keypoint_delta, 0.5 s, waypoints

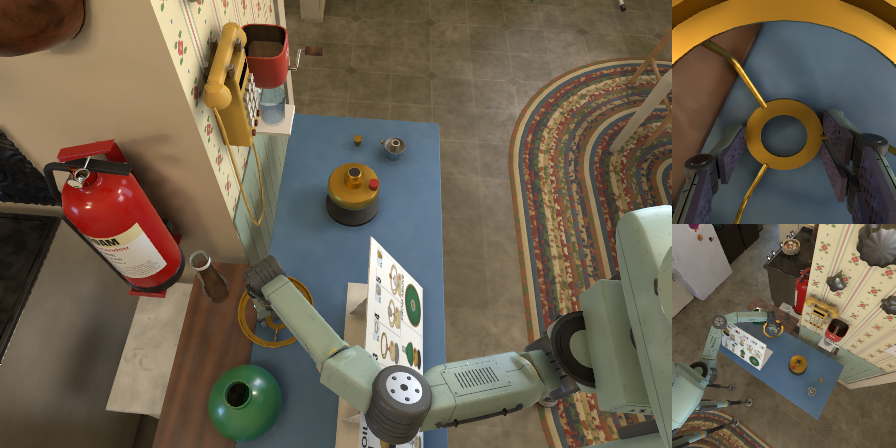R -139 1137 381, 0 100 0, 91 0 42, 61. Base. Camera 1153, 0 87 49, 100 0 0

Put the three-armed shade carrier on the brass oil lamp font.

R501457497512500505489499499
